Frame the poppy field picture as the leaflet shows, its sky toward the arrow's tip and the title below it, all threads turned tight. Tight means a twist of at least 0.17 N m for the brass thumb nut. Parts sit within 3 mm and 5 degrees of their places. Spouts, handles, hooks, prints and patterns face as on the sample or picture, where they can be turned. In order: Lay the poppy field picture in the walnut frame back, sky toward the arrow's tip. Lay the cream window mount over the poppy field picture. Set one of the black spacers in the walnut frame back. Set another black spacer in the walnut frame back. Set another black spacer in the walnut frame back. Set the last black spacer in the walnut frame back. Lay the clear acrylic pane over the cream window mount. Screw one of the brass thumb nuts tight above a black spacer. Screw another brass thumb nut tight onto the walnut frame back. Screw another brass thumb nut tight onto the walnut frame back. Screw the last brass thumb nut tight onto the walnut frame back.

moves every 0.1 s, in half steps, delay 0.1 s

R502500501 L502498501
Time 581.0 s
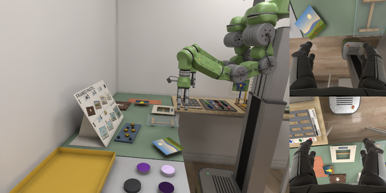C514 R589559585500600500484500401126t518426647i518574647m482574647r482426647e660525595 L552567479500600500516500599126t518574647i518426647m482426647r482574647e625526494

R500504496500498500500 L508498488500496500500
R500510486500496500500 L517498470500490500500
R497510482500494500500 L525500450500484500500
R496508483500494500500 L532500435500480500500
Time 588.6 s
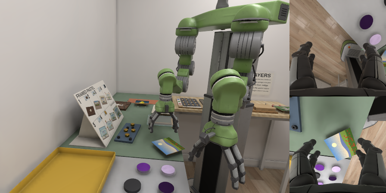C514 R527594453500600501598500517115t518433647i518564648m482564648r482436648e556549521 L556584367500600500440500580126t518574647i518426647m482426647r482574647e596542430

R520516472497460501500
R511508486497476501500
R506502494498488499500
R503502499500494500500
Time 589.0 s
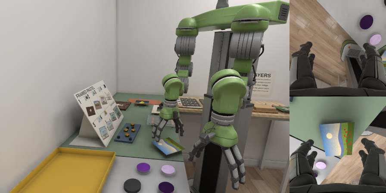C514 R532598446500600500588500548123t518430646i518569647m482569647r482431647e556549518 L556584367500600500440500580126t518574647i518426647m482426647r482574647e596542430

R502500501
hold
hold
hold
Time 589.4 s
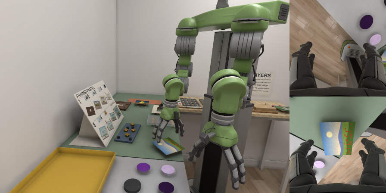C514 R532598445500600500587500550123t518430646i518569647m482569647r482431647e556549517 L556584367500600500440500580126t518574647i518426647m482426647r482574647e596542430

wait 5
R502518501
R502536501498500499500
R502542501
R502538501
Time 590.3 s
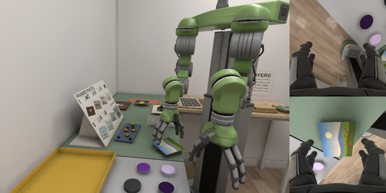C514 R532602445500600500587500550123t518430646i518569647m482569647r482431647e556551518 L556584367500600500440500580126t518574647i518426647m482426647r482574647e596542430

R501532503
R501526503
R501514503
R501506503
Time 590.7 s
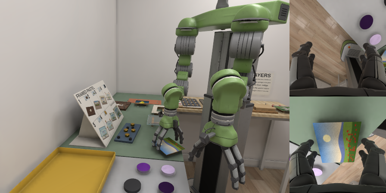C514 R532609445500600500587500550123t518430646i518569647m482569647r482431647e557554518 L556584367500600500440500580126t518574647i518426647m482426647r482574647e596542430

R501502503
hold
hold
Rt500504501i500498500m500498500r500502500
Rt500510501i500492500m500492500r500508500
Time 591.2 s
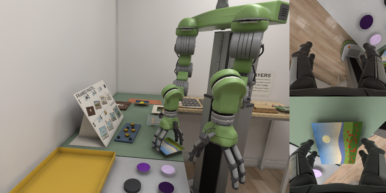C514 R532610445500600500587500550123t518430646i518569647m482569647r482431647e557554518 L556584367500600500440500580126t518574647i518426647m482426647r482574647e596542430

Rt500508501i500497501m500497501r500503501
Rt500504501i500494502m500494502r500506502
Rt500503501i500492502m500493502r500507502
Ri500492501
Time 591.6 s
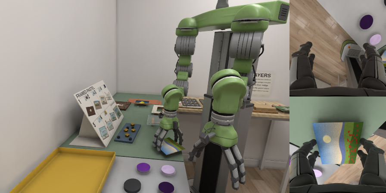C514 R532610445500600500587500550110t518438647i518564648m482564648r482437648e557554518 L556584367500600500440500580126t518574647i518426647m482426647r482574647e596542430

Rt500504501i500494501
Ri500496501m500496501
hold
Ri500495501
Rt500504500m500495501
R501496503
R501482503
R501462503
R502448501
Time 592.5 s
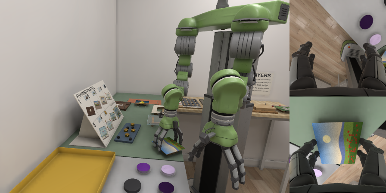C514 R532608445500600500587500550109t518438647i518563648m482563648r482438648e557554518 L556584367500600500440500580126t518574647i518426647m482426647r482574647e596542430

R502442501
R501438503
R501438503
R501438503
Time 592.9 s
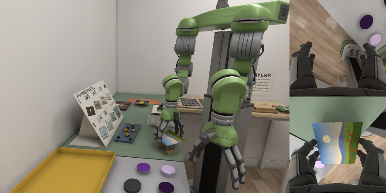C514 R532597445500600499587500550109t518438647i518563648m482563648r482438648e556550517 L556584367500600500440500580126t518574647i518426647m482426647r482574647e596542430

R502438501
R502438501
R501438503
R499438502e494466487 Le500502500
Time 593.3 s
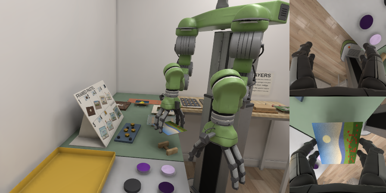C514 R532584445500600499587500550109t518438647i518563648m482563648r482438648e556543516 L556584367500600500440500580126t518574647i518426647m482426647r482574647e596542430

R492440497
R480444487500502500500e483472470
R461454482500504500500
R434470488500508500500
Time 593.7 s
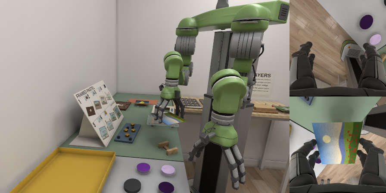C514 R530572444500600500587500550109t518438647i518563648m482563648r482438648e554536513 L556584367500600500440500580126t518574647i518426647m482426647r482574647e596542429

R410488506500510500500
R403498535500512500500
R408498562499512502500
R413498580499512502500
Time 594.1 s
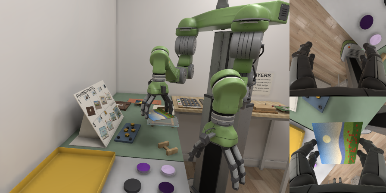C514 R514569444501600500590499544109t518438647i518563648m482563648r482438648e548533508 L556584366500600500440500580126t518574647i518426647m482426647r482574647e596542429

R419498586501510503500
R421498585502510501500
R424500584502510501500
R423500586502510501500e478506524
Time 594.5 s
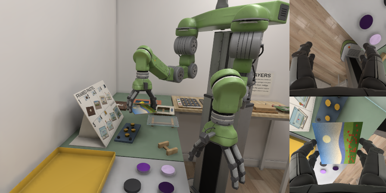C514 R496568461501600499593500537109t518438647i518563648m482563648r482438648e544532515 L556583367500600500440500580126t518574647i518426647m482426647r482574647e596542430

R425500587501510503500
R427498591499510502500
R432498594500510500500
R439498599502510501500e478500524
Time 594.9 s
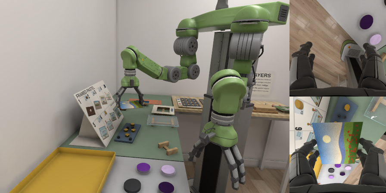C514 R480569478500600499595500530109t518438647i518563648m482563648r482438648e539533520 L556584367500600500440500580126t518574647i518426647m482426647r482574647e596543429

R445498600502510501500e479502525
R452500605502510501500
R460498607502510501500
R469500611502512501500
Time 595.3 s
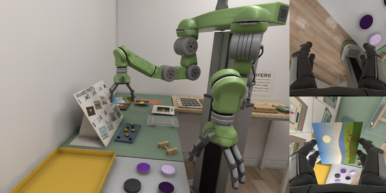C514 R468568499501600499597500523109t518438647i518563648m482563648r482438648e535532525 L556584367500600500440500580126t518574647i518426647m482426647r482574647e596543429

R477498614502512501500e492506531 Le498498499
R486498615502510501500
R493498614502510501500
R502500615502510501500
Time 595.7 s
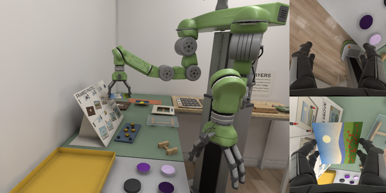C514 R462568522500600499599500515109t518438647i518563648m482563648r482438648e533533532 L556584367500600500440500580126t518574647i518426647m482426647r482574647e596543429

R507500614502510501500
R509498615502510501500
R510498614500510500500
R509498615501510498500
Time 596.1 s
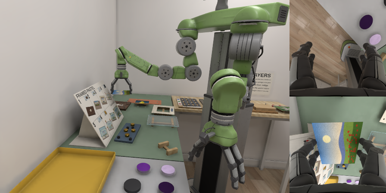C514 R462569546500600499600500508109t518438647i518563648m482563648r482438648e534533539 L556584367500600500440500580126t518574647i518426647m482426647r482574647e596543429

R508498617503510499500
R504498616502510501500
R500500614502510501500
R493498614502510501500
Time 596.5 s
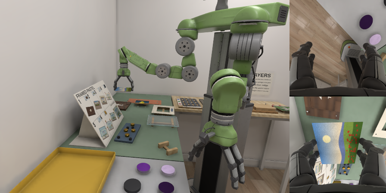C514 R463569570500600499600500500109t518438647i518563648m482563648r482438648e532531547 L556584367500600500440500580126t518574647i518426647m482426647r482574647e596543429

R484498613502510501500
R472498610502510501500e453476555
R459500604502512501500e446468558
R447504594502510501500e439474561 Le500498500
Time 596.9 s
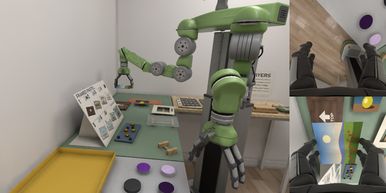C514 R460569593501600499600499493109t518438647i518563648m482563648r482438648e524528558 L556584367500600500440500580126t518574647i518426647m482426647r482574647e596542429

R445508581503508502500
R463504550503506502500
R485498516
hold
